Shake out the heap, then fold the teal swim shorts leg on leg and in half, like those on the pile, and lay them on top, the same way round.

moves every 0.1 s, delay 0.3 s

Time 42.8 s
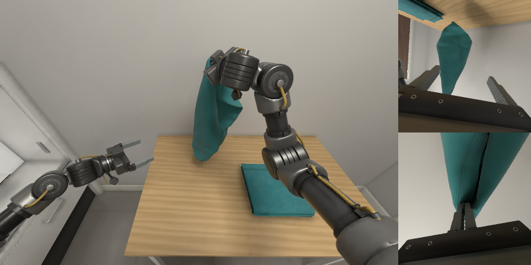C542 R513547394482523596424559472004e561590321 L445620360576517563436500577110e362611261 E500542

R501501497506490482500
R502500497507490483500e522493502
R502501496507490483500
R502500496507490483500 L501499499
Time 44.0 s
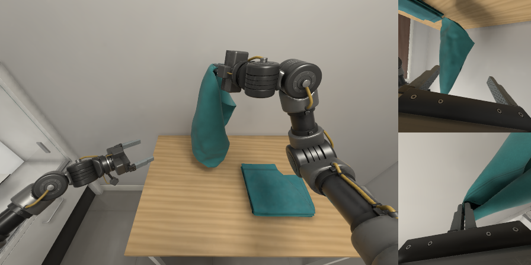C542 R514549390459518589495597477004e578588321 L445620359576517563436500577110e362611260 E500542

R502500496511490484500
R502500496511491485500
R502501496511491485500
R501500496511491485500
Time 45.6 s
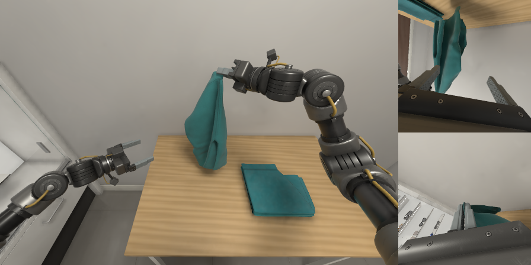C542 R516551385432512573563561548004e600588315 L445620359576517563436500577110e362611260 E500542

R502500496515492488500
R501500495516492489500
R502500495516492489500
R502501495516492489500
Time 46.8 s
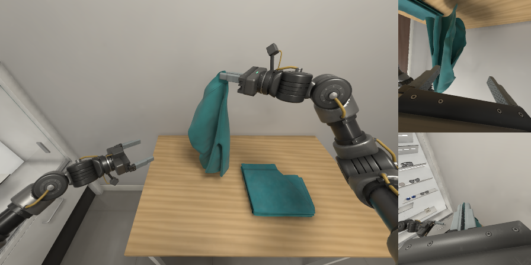C542 R518552381419508558558500581004e609587310 L445620359576517563436500577110e362611260 E500542

hold
hold
hold
hold
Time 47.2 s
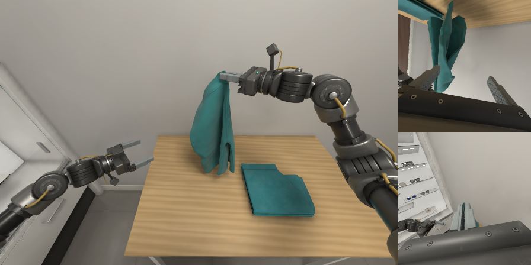C542 R518552381419508557558500582004e609587310 L445620359576517563436500577110e362611260 E500542

hold
hold
hold
hold
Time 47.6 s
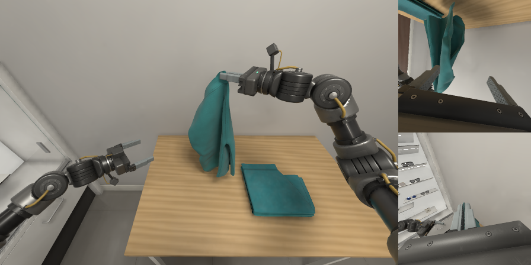C542 R518552381419508557558500582004e609587310 L445620359576517563436500577110e362611260 E500542

hold
hold
hold
hold
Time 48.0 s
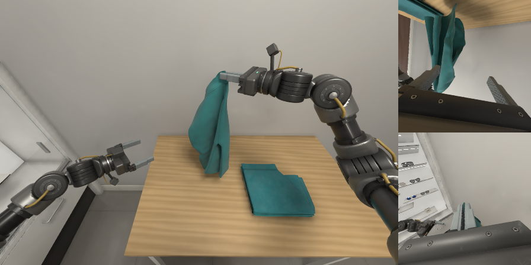C542 R518552381419508557558500582004e609587310 L445620359576517563436500577110e362611260 E500542

hold
hold
hold
hold
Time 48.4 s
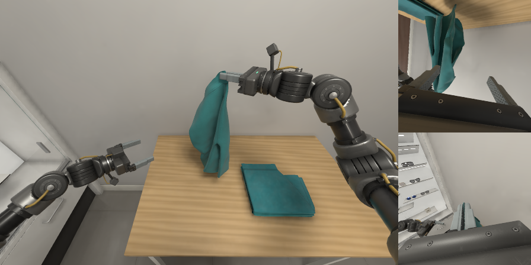C542 R518552381419508557558500582004e609587310 L445620359576517563436500577110e362611260 E500542

hold
hold
hold
hold
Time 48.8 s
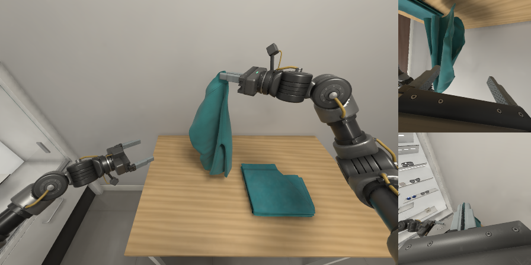C542 R518552381419508557558500582004e609587310 L445620359576517563436500577110e362611260 E500542

hold
hold
hold
hold
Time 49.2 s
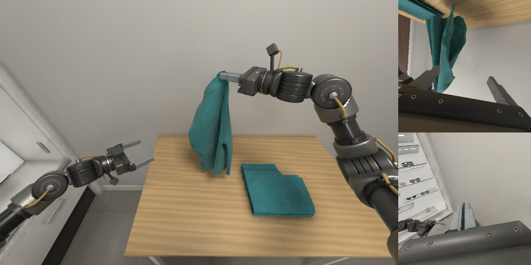C542 R518552381419508557558500582004e609587310 L445620359576517563436500577110e362611260 E500542

hold
hold
hold
hold
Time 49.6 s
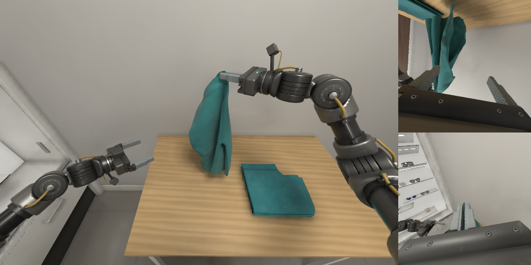C542 R518552381419508557558500582004e609587310 L445620359576517563436500577110e362611260 E500542

hold
hold
hold
hold
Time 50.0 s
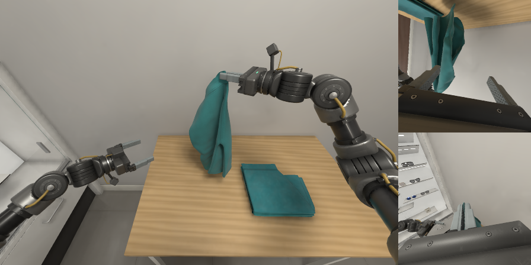C542 R518552381419508557558500582004e609587310 L445620359576517563436500577110e362611260 E500542

hold
hold
hold
hold
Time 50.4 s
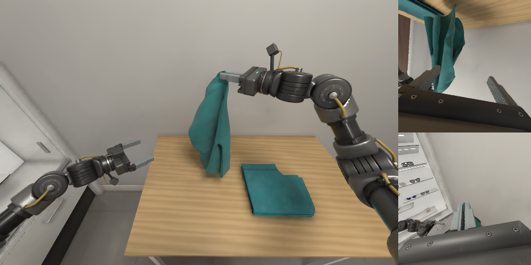C542 R518552381419508557558500582004e609587310 L445620359576517563436500577110e362611260 E500542

hold
hold
hold
hold
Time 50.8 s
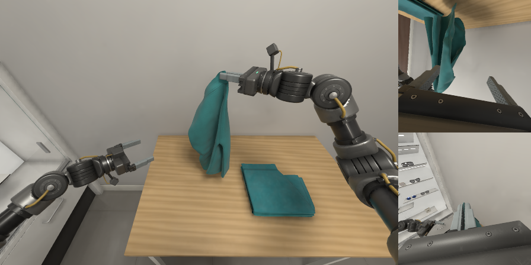C542 R518552381419508557558500582004e609587310 L445620359576517563436500577110e362611260 E500542

hold
hold
hold
hold
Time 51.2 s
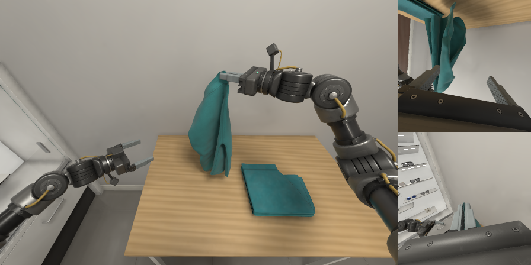C542 R518552381419508557558500582004e609587310 L445620359576517563436500577110e362611260 E500542

hold
hold
hold
hold
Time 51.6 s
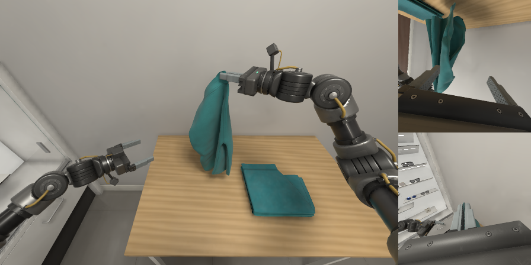C542 R518552381419508557558500582004e609587310 L445620359576517563436500577110e362611260 E500542

hold
hold
hold
hold
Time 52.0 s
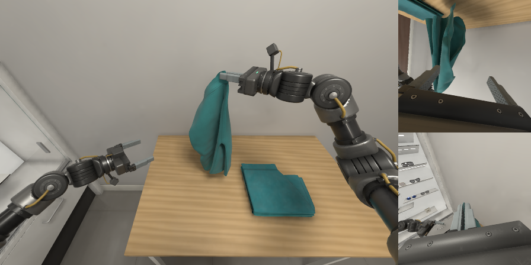C542 R518552381419508557558500582004e609587310 L445620359576517563436500577110e362611260 E500542

hold
hold
hold
hold
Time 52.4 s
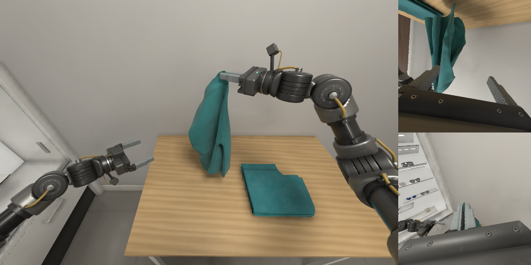C542 R518552381419508557558500582004e609587310 L445620359576517563436500577110e362611260 E500542

hold
hold
hold
hold
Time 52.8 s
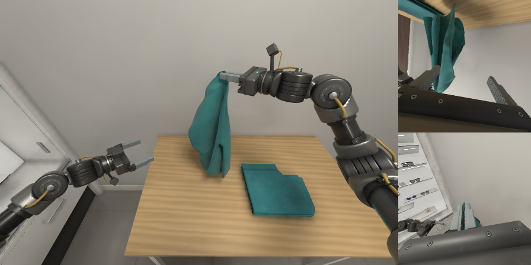C542 R518552381419508557558500582004e609587310 L445620359576517563436500577110e362611260 E500542

R501499496501496500500 L503496500500503499500
R502499492501492500500 L506492500500506499496
R503499491501489500500 L507490501500508498500
R503499491501488501500 L508490501500508498494
R503499491501488501500 L508490501501507498500
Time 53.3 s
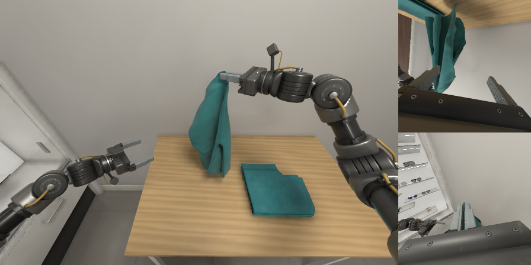C542 R518552380417508555555500583004e609587310 L445620360577517561438500578110e362611261 E500542

R502499490501488501500 L508490501501507498500
R502499490500488501500 L507490500501508498500
R502499489500488501500 L507489500501508498495
R503499490500488501500 L508490500501508499500
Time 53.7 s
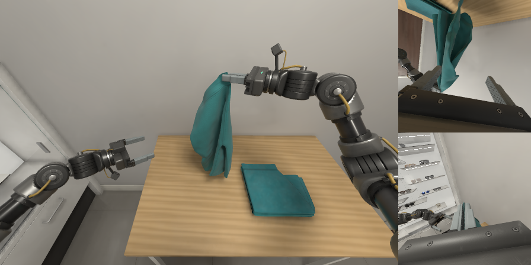C542 R519552377409507542542499591004e611586309 L448616360584514553446501584104e362609266 E500542

R503499490501488501500 L508491501500508499500
R503499491501488501500 L507490501500508498500
R503499490500488501500 L507490501501508498496
R503499490500489501500 L507490500501508498500
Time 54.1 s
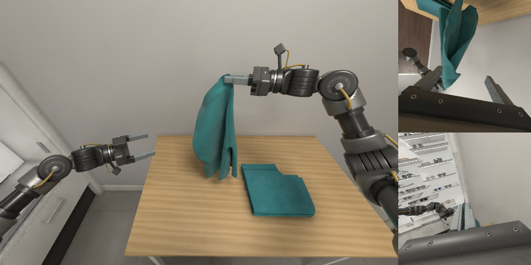C542 R520552373404506527527500596004e612584310 L451612360589512544456501590099e364608271 E500542

R503499490500489501500 L507490500501507499500
R503499490500488501500 L507490501501507499500
R503499490500488501500 L507491500500508498496
R503499490500488501500 L507491501500508498500
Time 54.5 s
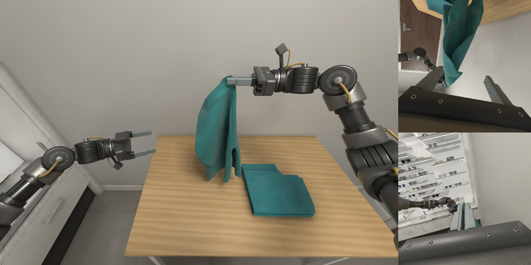C542 R521552369401505512512499599004e612581311 L454608361594509534466502594095e366606276 E500542

R504499491500488501500 L507490501501508498500
R504498490500488501500 L507489500501507498500
R504499490500488501500 L507490500501507498495
R503499489500488501500 L507490500500508499500
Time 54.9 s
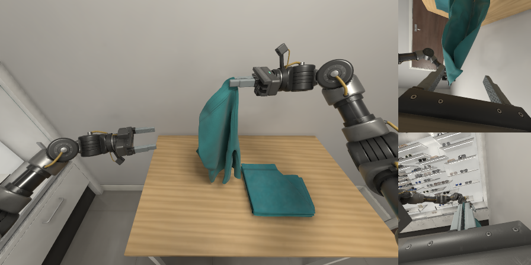C542 R522552366400504498498500600004e611576313 L456605361596507526474502597091e368604282 E500542

R503499490500489501500 L507490501501508499500
R504499490500489501500 L506490501501508498500
R505499490500488501500e498472504 L506491500501508498496
R505499490500488501500 L507490500500508498500
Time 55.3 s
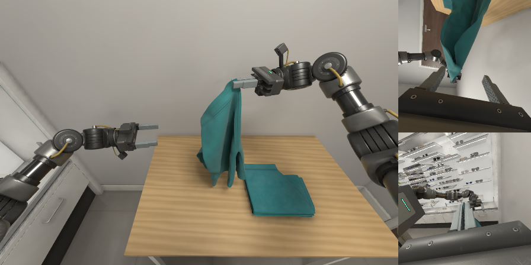C542 R524551362402502480480499598004e610569315 L460601361599505514486502599086e370601288 E500542

R505499490500488500500 L507490499500507499500
R504499490500488501500 L507489500500507499500
R504499491500489501500 L505491500501507499500
R502499494 L504493500501505499500
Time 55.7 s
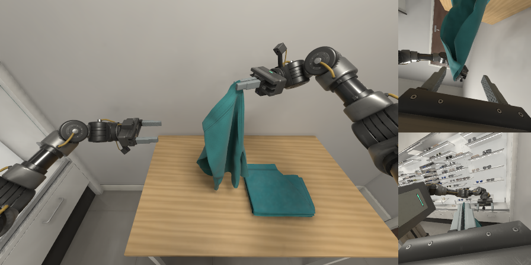C542 R526551358406501465465499594004e609559317 L462597362600502503496501600082e374597295 E500542

R501499497500497500500 L502497500500502499497
L501500500500500500497
L500500499500500500497
R500499499499500500500 L499500499500500500497
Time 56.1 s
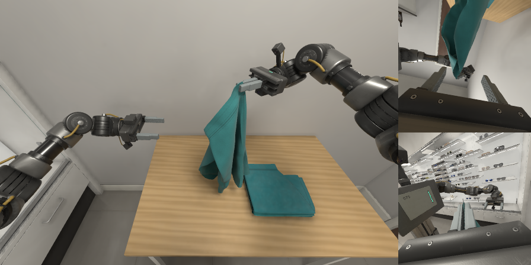C542 R527551356411500455455499589004e606549318 L464594362600500496504500600082e377593300 E500542

hold
hold
hold
hold
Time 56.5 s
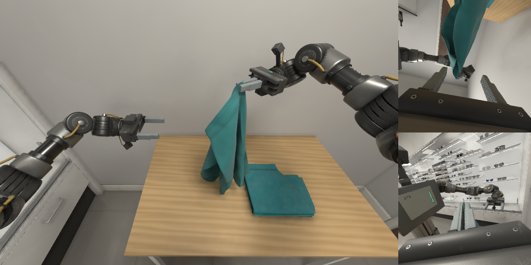C542 R527551356411500454454500589004e605549319 L464594362600500496504500600079e377593300 E500542

hold
hold
hold
hold
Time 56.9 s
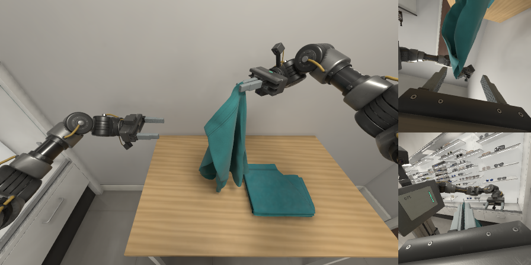C542 R527551356411500454454500589004e605549319 L464594362600500496504500600079e377593300 E500542

hold
hold
hold
hold
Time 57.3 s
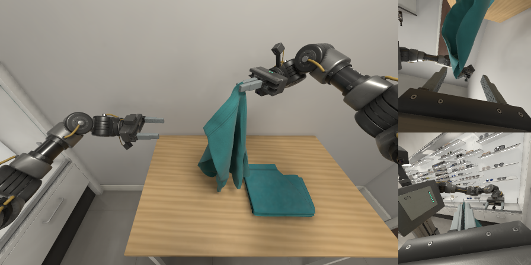C542 R527551356411500454454500589004e605549319 L464594362600500496504500600079e377593300 E500542

hold
hold
hold
hold
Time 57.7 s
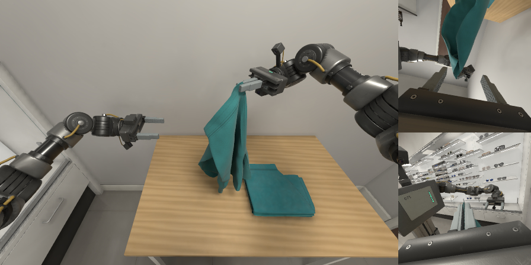C542 R527551356411500454454500589004e605549319 L464594362600500496504500600079e377593300 E500542

hold
hold
hold
hold
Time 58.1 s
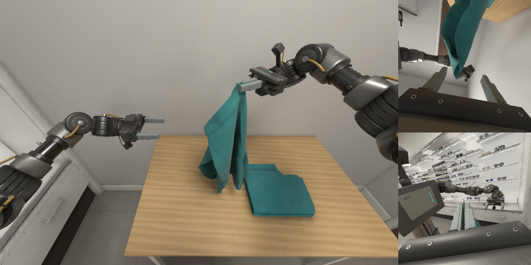C542 R527551356411500454454500589004e605549319 L464594362600500496504500600079e377593300 E500542

hold
hold
hold
hold
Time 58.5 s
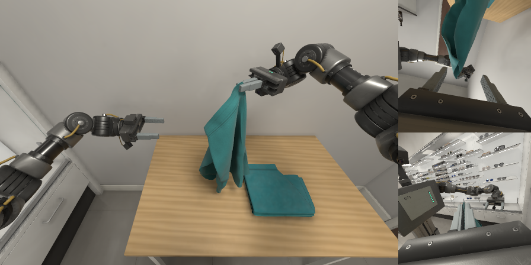C542 R527551356411500454454500589004e605549319 L464594362600500496504500600079e377593300 E500542

hold
hold
hold
hold
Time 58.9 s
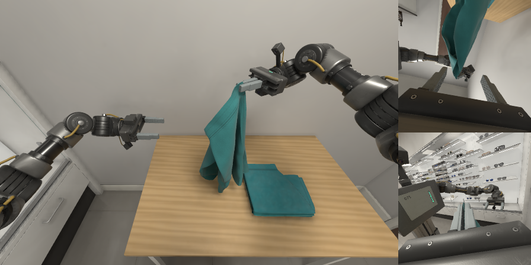C542 R527551356411500454454500589004e605549319 L464594362600500496504500600079e377593300 E500542

hold
hold
hold
hold
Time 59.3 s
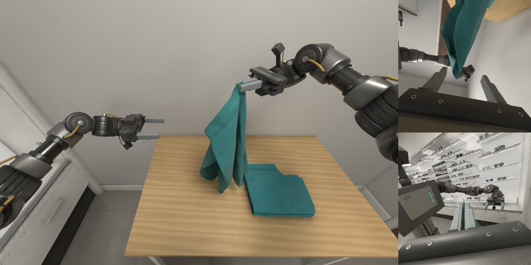C542 R527551356411500454454500589004e605549319 L464594362600500496504500600079e377593300 E500542

hold
hold
hold
hold
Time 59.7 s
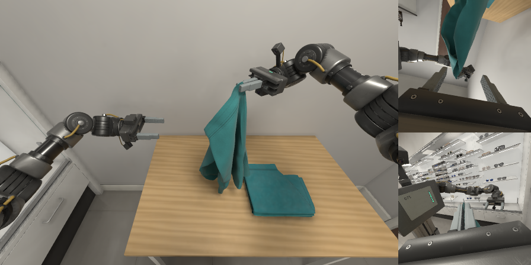C542 R527551356411500454454500589004e605549319 L464594362600500496504500600079e377593300 E500542

hold
hold
hold
hold
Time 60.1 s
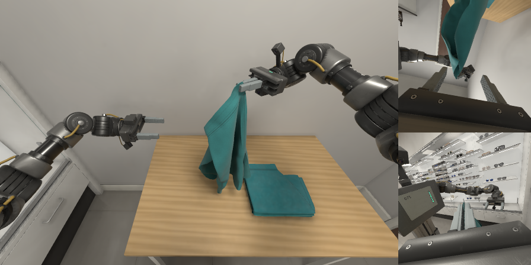C542 R527551356411500454454500589004e605549319 L464594362600500496504500600079e377593300 E500542

hold
hold
hold
hold
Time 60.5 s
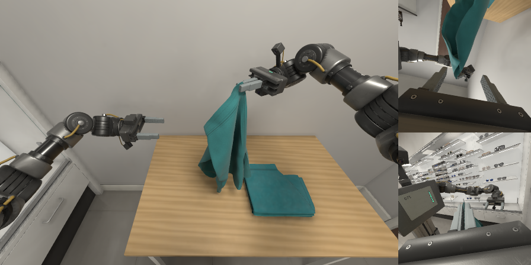C542 R527551356411500454454500589004e605549319 L464594362600500496504500600079e377593300 E500542

hold
hold
hold
hold
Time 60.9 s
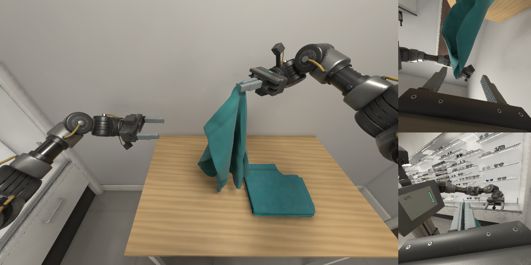C542 R527551356411500454454500589004e605549319 L464594362600500496504500600079e377593300 E500542

hold
hold
hold
hold
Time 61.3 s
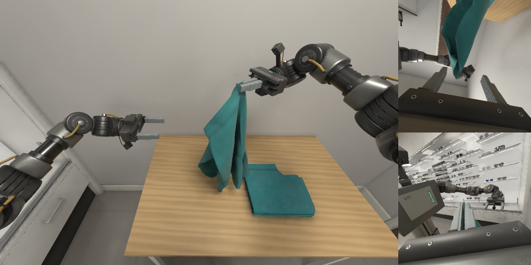C542 R527551356411500454454500589004e605549319 L464594362600500496504500600079e377593300 E500542

hold
hold
hold
hold
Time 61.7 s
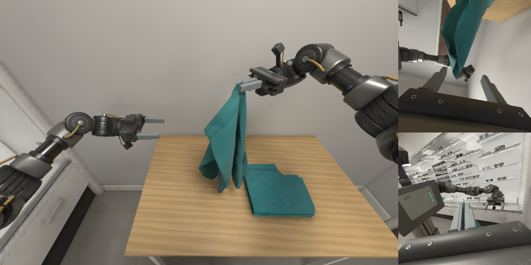C542 R527551356411500454454500589004e605549319 L464594362600500496504500600079e377593300 E500542

hold
hold
hold
hold
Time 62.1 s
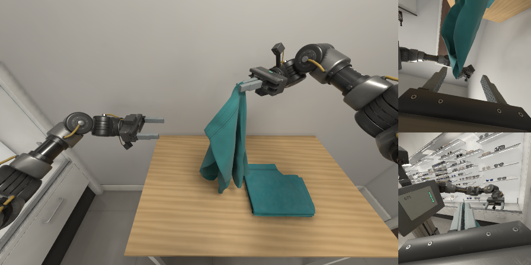C542 R527551356411500454454500589004e605549319 L464594362600500496504500600079e377593300 E500542

hold
hold
hold
hold
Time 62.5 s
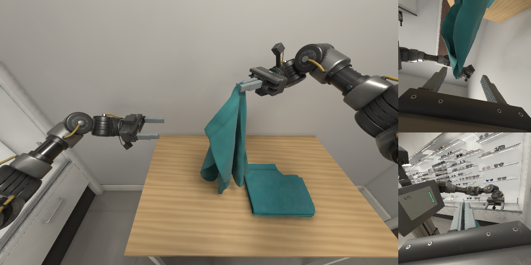C542 R527551356411500454454500589004e605549319 L464594362600500496504500600079e377593300 E500542

hold
hold
hold
hold
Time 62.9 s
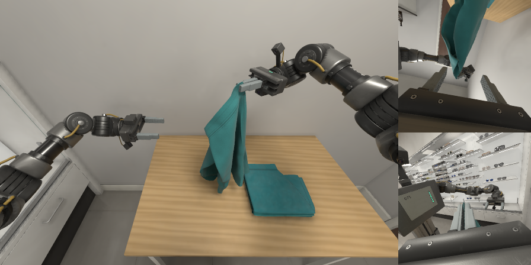C542 R527551356411500454454500589004e605549319 L464594362600500496504500600079e377593300 E500542

hold
hold
hold
hold
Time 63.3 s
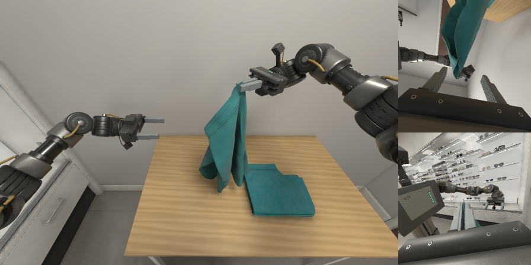C542 R527551356411500454454500589004e605549319 L464594362600500496504500600079e377593300 E500542

hold
hold
hold
hold
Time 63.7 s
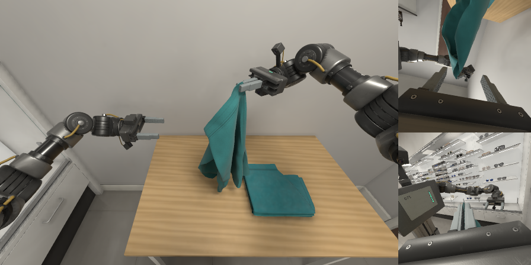C542 R527551356411500454454500589004e605549319 L464594362600500496504500600079e377593300 E500542

hold
hold
hold
hold
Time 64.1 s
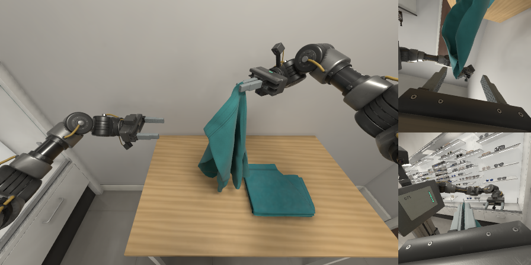C542 R527551356411500454454500589004e605549319 L464594362600500496504500600079e377593300 E500542

hold
hold
hold
hold
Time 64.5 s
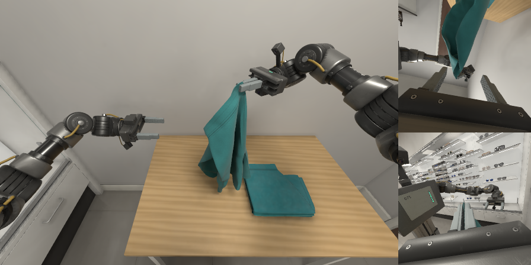C542 R527551356411500454454500589004e605549319 L464594362600500496504500600079e377593300 E500542

hold
hold
hold
hold
